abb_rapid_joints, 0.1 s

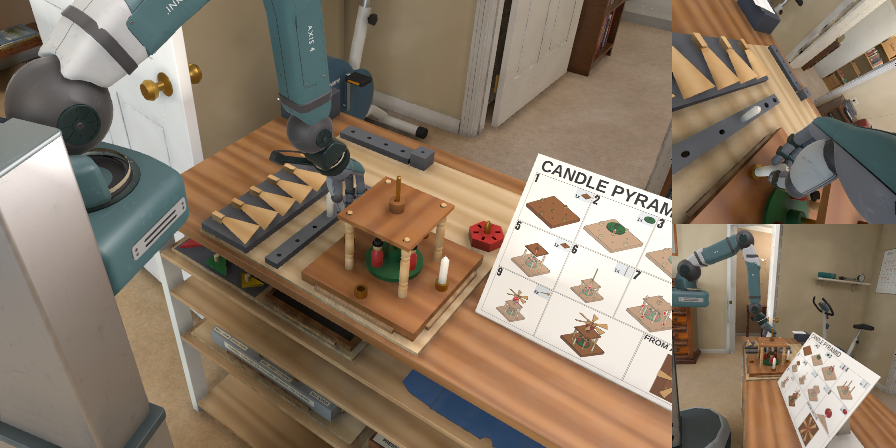R joints 27 52 122 -26 -21, 467 -203 102, -15 -17 -97, 98 -17 -13, 6, tips 15 35 124, 24 56 125, 6 57 125. Torso joints 810. Base. Camera -418 -545 843, 72 30 -63, 38 -92 -1
MoveAbsJ [26.7,52.4,121.9,-25.7,-21.3], vmax, fine, tool0;
g_MoveTo 5.7;
Set_thumb [15.3,35.4,123.6];
Set_index [23.6,55.7,125.0];
Set_middle [6.5,56.5,124.8];
Set_torso [810.2];
Set_base [0.0,0.0,0.0];

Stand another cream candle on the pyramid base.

MoveAbsJ [26.7,53.3,121.4,-26.0,-21.3], vmax, fine, tool0;
g_MoveTo 0.0;
Set_thumb [15.6,46.2,119.9];
Set_index [23.0,50.0,123.1];
Set_middle [6.1,50.8,122.0];
